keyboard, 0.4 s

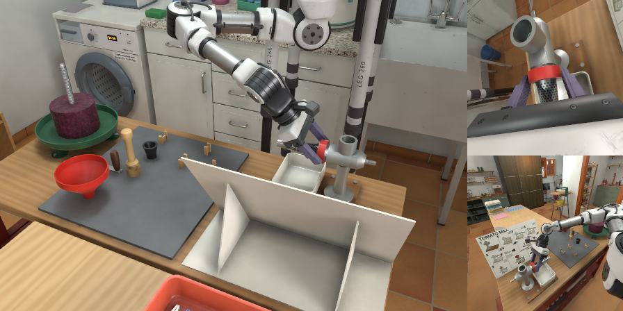R 208 579 833, 65 76 -5, -39 28 -88, 57. Base. Camera 1558, -1 58 81, 100 1 0

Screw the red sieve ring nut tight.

> f2 s2 i41 l19 z14
